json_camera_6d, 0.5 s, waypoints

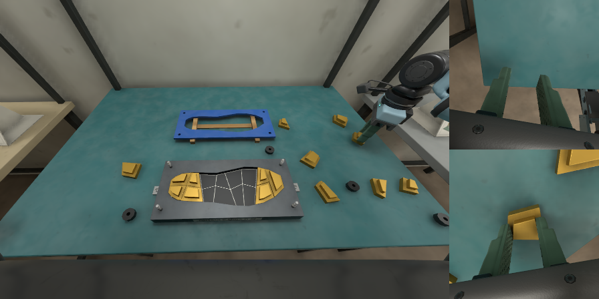R 459 -48 496, 1 63 77, 58 -64 51, 29. L -456 80 273, 0 63 78, 99 14 -10, 32. Base. Head 0 52. Camera 390, 0 -62 -78
{"right": {"position": [0.459, -0.048, 0.496], "rotation": [-0.817, -0.441, 0.371, 0.576, -0.637, 0.513], "gripper": 0.029}, "left": {"position": [-0.456, 0.080, 0.273], "rotation": [0.171, -0.764, 0.622, 0.985, 0.135, -0.104], "gripper": 0.032}, "base": [0.000, 0.000, 0.000], "head": [0.000, 0.900]}

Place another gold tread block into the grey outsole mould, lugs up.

{"right": {"position": [0.359, -0.061, 0.430], "rotation": [-0.987, -0.111, 0.114, 0.158, -0.765, 0.624], "gripper": 0.017}, "left": {"position": [-0.457, 0.079, 0.273], "rotation": [0.169, -0.770, 0.615, 0.986, 0.134, -0.104], "gripper": 0.032}, "base": [0.000, 0.000, 0.000], "head": [0.000, 0.900]}
